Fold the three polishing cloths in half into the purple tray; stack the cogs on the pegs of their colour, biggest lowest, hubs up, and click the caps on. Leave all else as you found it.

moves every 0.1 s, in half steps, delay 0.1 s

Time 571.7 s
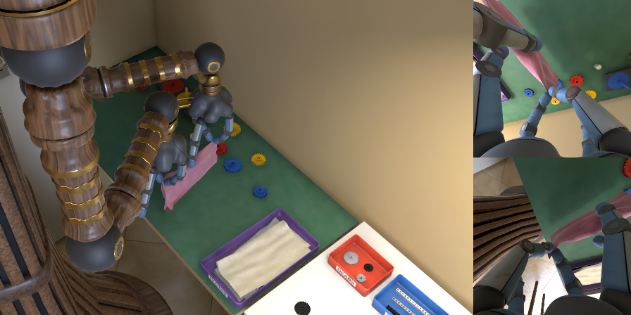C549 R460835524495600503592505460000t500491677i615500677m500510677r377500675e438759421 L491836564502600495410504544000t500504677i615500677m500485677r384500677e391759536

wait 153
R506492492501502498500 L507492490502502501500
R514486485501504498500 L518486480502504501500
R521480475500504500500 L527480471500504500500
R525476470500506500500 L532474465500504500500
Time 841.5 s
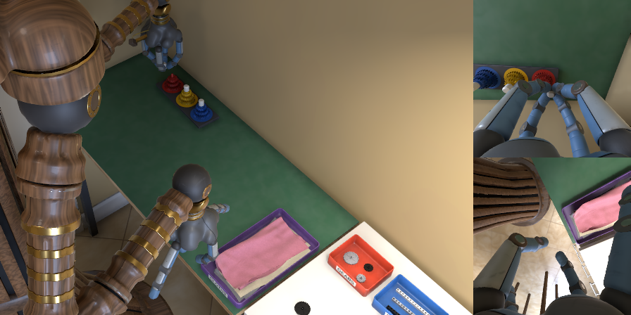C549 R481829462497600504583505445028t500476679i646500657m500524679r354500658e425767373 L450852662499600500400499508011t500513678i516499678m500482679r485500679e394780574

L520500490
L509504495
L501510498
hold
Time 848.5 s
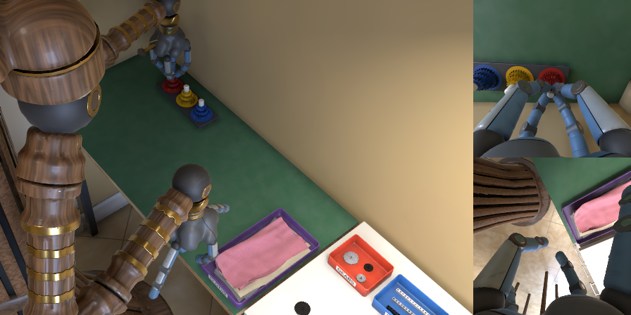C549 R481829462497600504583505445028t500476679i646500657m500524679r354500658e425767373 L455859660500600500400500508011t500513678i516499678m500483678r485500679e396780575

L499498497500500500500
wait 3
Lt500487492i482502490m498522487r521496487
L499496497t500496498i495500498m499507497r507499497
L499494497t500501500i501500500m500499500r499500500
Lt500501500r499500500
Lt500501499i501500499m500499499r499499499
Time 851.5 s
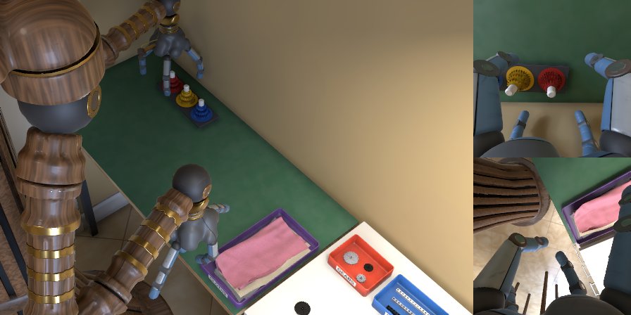C549 R481829462497600504583505445028t500476679i646500657m500524679r354500658e425767373 L455859660500600500400500508170t500594679i595500679m500405679r405500679e396780575

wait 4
L498496499
L498490499
L499484497
L499474497
L499468497
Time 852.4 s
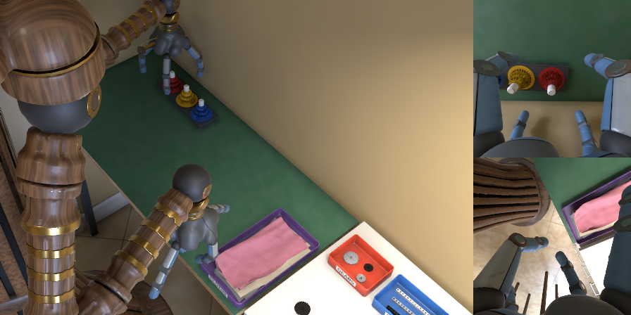C549 R481829462497600504583505445028t500476679i646500657m500524679r354500658e425767373 L455856660500600500400500508170t500594679i595500678m500405679r405500679e396780575

L496468494
L495472491
L494476484
L492478479
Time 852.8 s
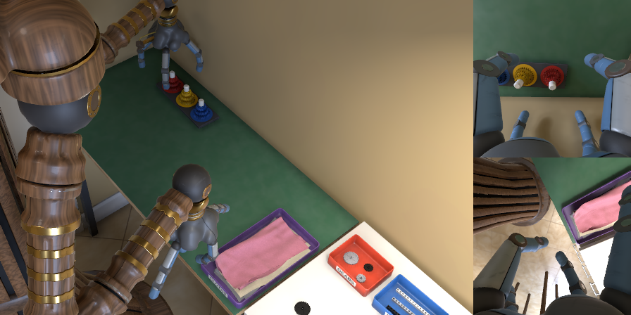C549 R481829462497600504583505445028t500476679i646500657m500524679r354500658e425767373 L455850659500600501400500508170t500594679i595500678m500405679r405500679e395780573

L491482473
L491484473
L490484471
L491484469
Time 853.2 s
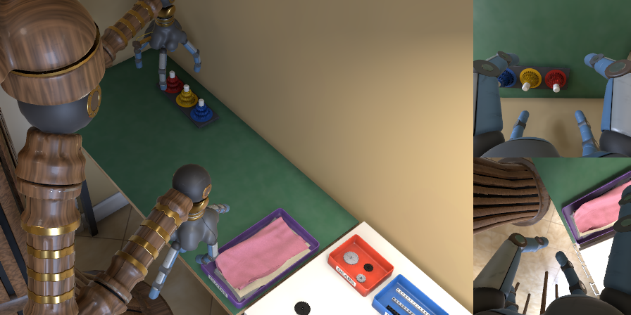C549 R481829462497600504583505445028t500476679i646500657m500524679r354500658e425767373 L453846653500600500400500508170t500594679i595500678m500405679r405500679e394782568

L490486471
L488486470
L488486470
L489488468
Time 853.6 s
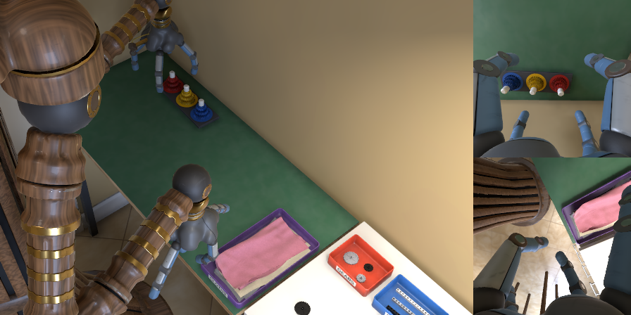C549 R481829462497600504583505445028t500476679i646500657m500524679r354500658e425767373 L451843646500600501400500508170t500594679i595500678m500405679r405500679e393783561

L488488470
L488490470
L488490470
L486490469
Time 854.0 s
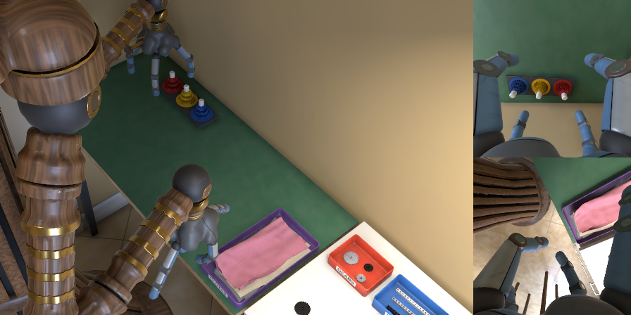C549 R481829462497600504583505445028t500476679i646500657m500524679r354500658e425767373 L448840640500600501400500508170t500594679i595500678m500405679r405500679e392784554

L486490469
L487492467
L487492467
L488492470
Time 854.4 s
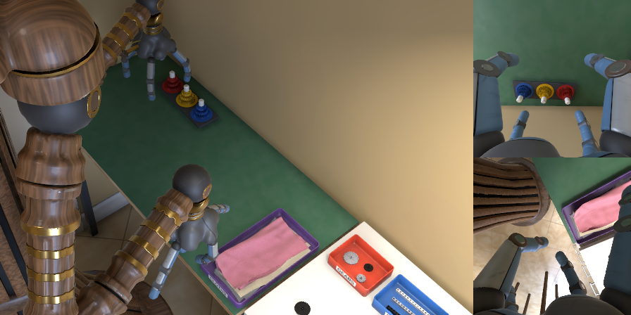C549 R481829462497600504583505445028t500476679i646500657m500524679r354500658e425767373 L446838633500600500400500508170t500594679i595500678m500405679r405500679e390784547

L488492470
L488492470
L486492469
L486492469
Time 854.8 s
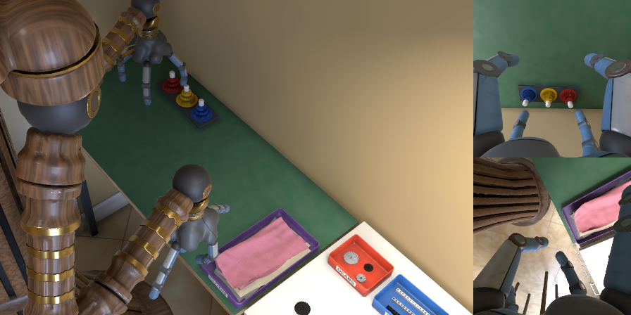C549 R481829462497600504583505445028t500476679i646500657m500524679r354500658e425767373 L443837626500600500400500508170t500594679i595500678m500405679r405500679e389784540

L487492472
L489492477
L492496480
L494496488
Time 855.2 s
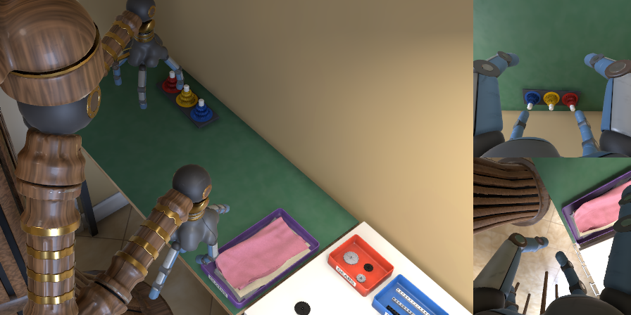C549 R481829462497600504583505445028t500476679i646500657m500524679r354500658e425767373 L441835620500600500400500508170t500594679i595500678m500405679r405500679e388784533

hold
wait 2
L498500499
hold
L498502499
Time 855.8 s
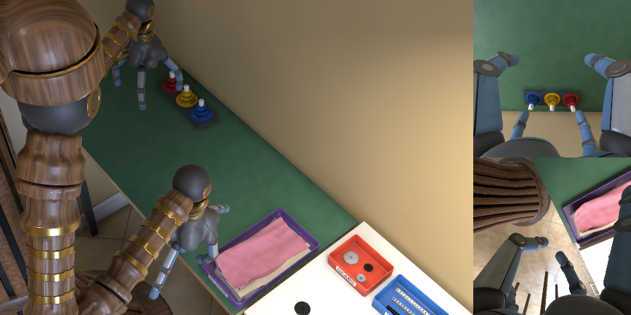C549 R481829462497600504583505445028t500476679i646500657m500524679r354500658e425767373 L441835619500600500400500508170t500594679i595500678m500405679r405500679e387784532

hold
hold
hold
hold
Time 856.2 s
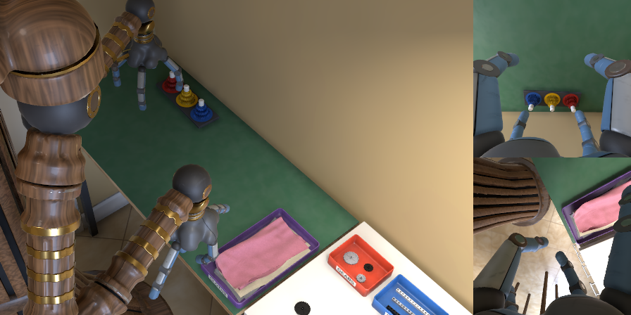C549 R481829462497600504583505445028t500476679i646500657m500524679r354500658e425767373 L441835619500600500400500508170t500594679i595500678m500405679r405500679e387784532

hold
hold
hold
hold
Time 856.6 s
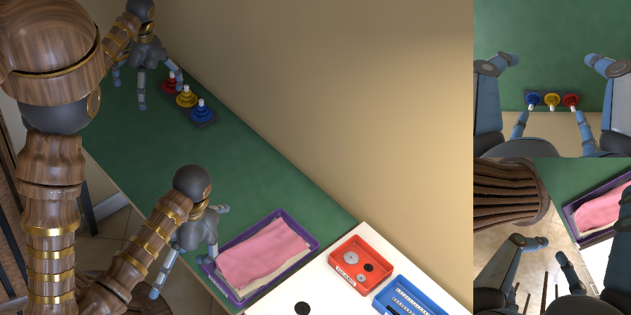C549 R481829462497600504583505445028t500476679i646500657m500524679r354500658e425767373 L441835619500600500400500508170t500594679i595500678m500405679r405500679e387784532

hold
hold
hold
hold
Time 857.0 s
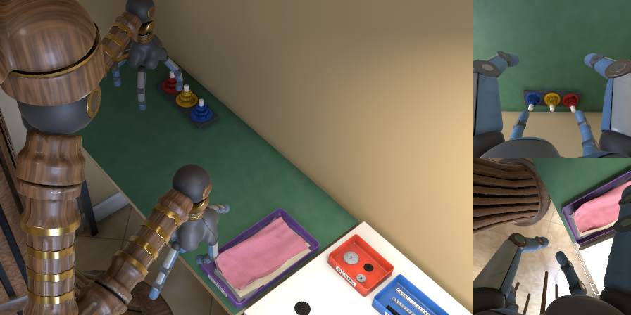C549 R481829462497600504583505445028t500476679i646500657m500524679r354500658e425767373 L441835619500600500400500508170t500594679i595500678m500405679r405500679e387784532

done
